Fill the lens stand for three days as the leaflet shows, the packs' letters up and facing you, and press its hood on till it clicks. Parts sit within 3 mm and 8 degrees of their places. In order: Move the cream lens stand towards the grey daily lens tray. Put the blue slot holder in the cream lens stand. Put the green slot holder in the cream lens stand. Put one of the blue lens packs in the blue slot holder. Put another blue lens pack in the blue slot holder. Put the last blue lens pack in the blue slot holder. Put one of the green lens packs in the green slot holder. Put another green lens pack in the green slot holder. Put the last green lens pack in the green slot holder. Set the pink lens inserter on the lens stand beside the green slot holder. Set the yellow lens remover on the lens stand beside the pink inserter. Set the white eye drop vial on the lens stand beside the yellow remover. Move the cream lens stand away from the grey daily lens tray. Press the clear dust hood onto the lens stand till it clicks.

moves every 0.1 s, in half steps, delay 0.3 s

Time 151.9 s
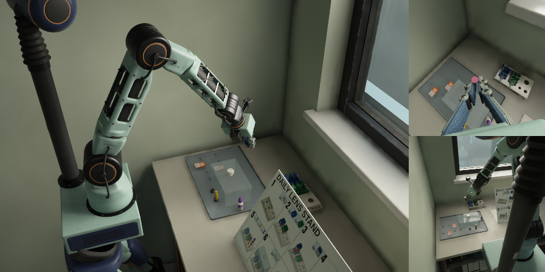C535 R534725557529584545593487465007e462602493

R582532446492460509500
R576538438492464509500
R567546433494470508500
R561554431496478505500
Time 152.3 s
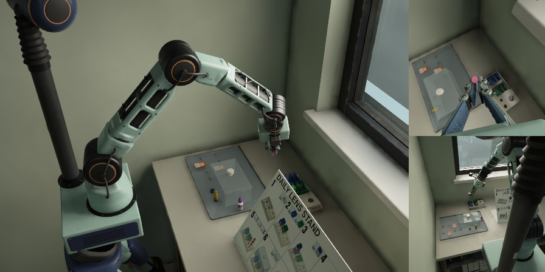C535 R554728549507589545600491503007e480616494

R549560437497486503500
R533560450499490502500
R520556465
R511552480
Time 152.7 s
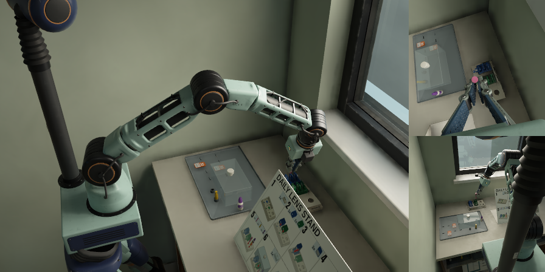C535 R569738534491591540596498527007e498637491

R503544493
R500538497
R501532498500500500500
R500524500
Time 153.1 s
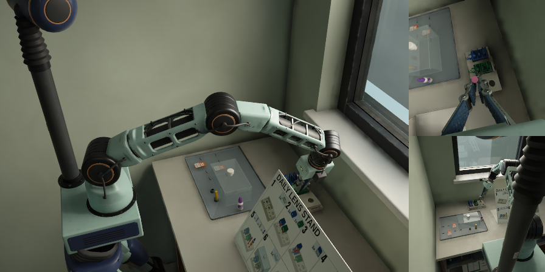C535 R574751526488591539595499531007e504650488

R500514500
hold
hold
hold
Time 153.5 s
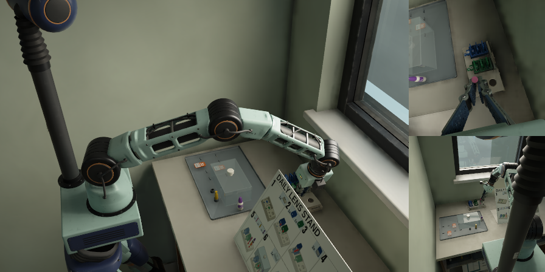C535 R574758525488591539595500531007e506654488

hold
R500502500
R500506500
R500508500
R500508500
R500510500
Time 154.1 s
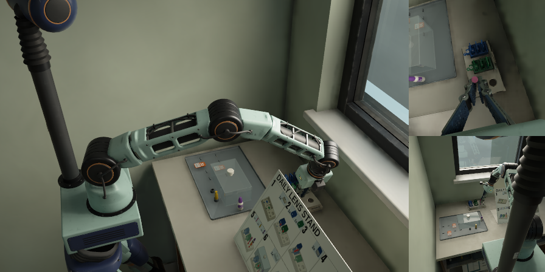C535 R574759525488591539595499531007e506654488

R500510500
R500510500
R500508500
R500508500
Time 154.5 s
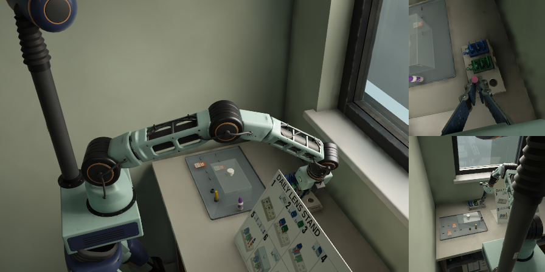C535 R574761525488591539595499531007e506656488

R500508500
hold
R500502500500500500512
hold
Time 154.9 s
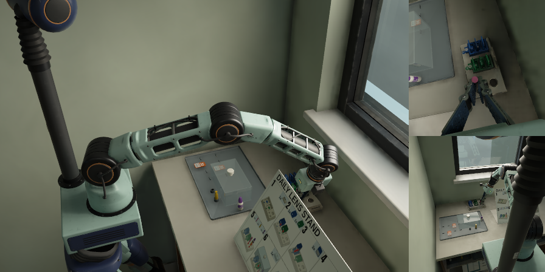C535 R574763525488591539595499531007e506657488

hold
hold
hold
hold
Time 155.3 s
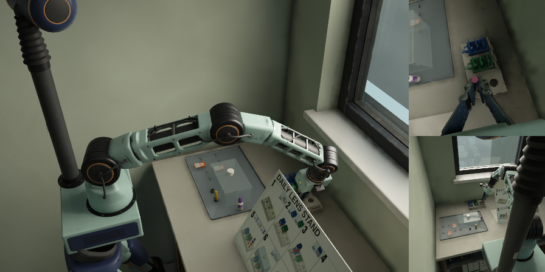C535 R574763525488591539595499531013e506657488

R500478500
R500454500
R500436500
R496434502497496500500
R476444504490478497500
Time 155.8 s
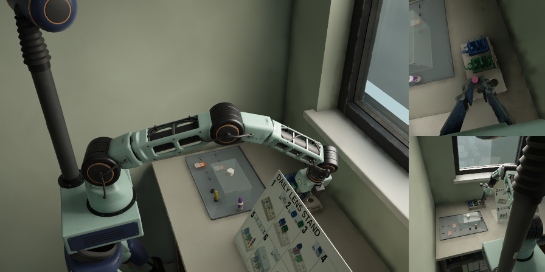C535 R574762525488591539595500531019e506656488

R454462506483456492500
R434476511479442488500e468440533
R423484512477434487506
R416490512480434484500
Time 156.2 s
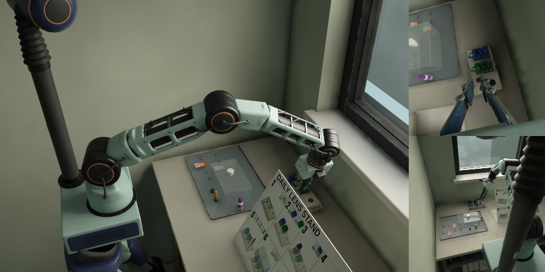C535 R572748526487593535593499538019e503646490

R412492514482434481500
R409494514485436480500
R408496515486440479500
R404500517490442477500
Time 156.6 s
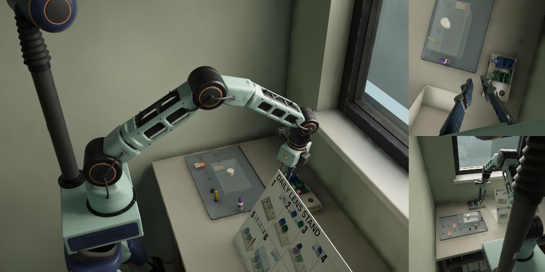C535 R556744528487598513565499576026e493631497

R399502516495442478500
R394506517498446480500
R391508517498450483500
R397512517500458484500
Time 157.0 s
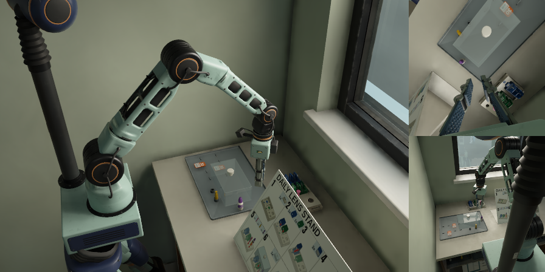C535 R536744531502600500524499597025e477615502

R402518516500466487500
R420524513501478493500
R443532510500488497500
R468542505500494500500
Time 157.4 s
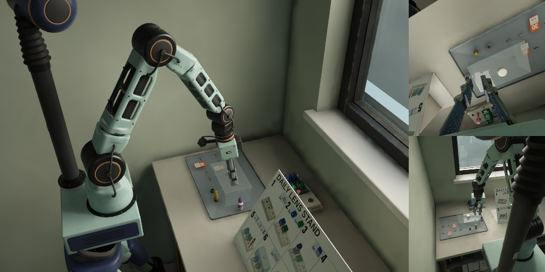C535 R512746535517599503485499599025e460604504

R489546501500498500500
R501530498
hold
R500500500
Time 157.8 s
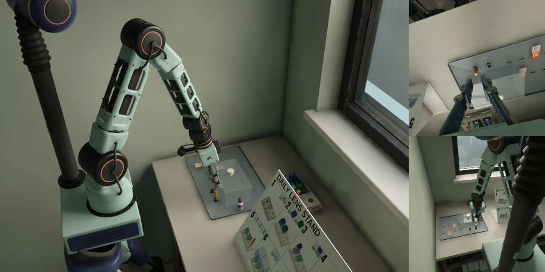C535 R499752537521598506474500596025e455604513

hold
R500504500
R500520500
R500534500
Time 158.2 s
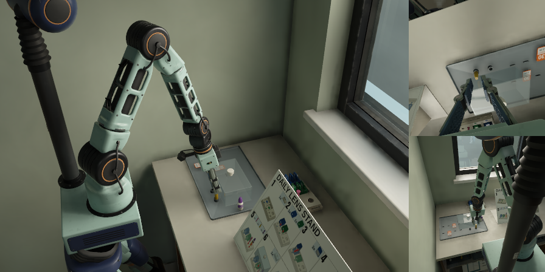C535 R499756537521598506473500596025e457607516

R500538500
R498532499
R498522499
R500514500
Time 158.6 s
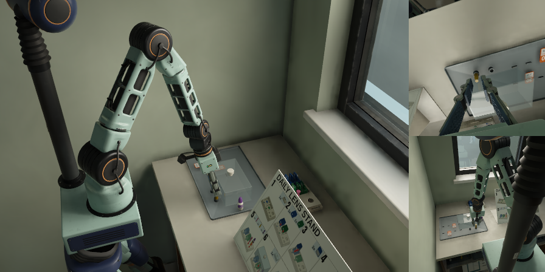C535 R499760537520598506474500596025e459609520

R500506500
hold
hold
R500500500500500500482
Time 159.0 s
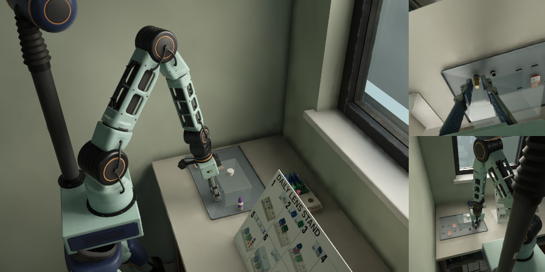C535 R499766537520598506474500596025e461613525

hold
hold
hold
hold
hold
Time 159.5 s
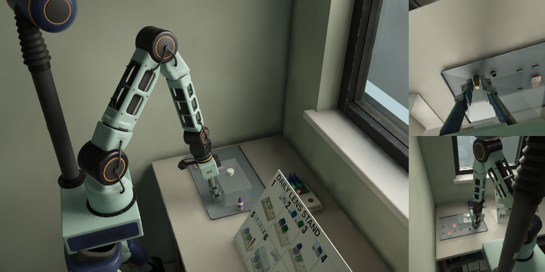C535 R499766537520598506474500596019e461614525

hold
hold
R500486500
R500470500
R498460499
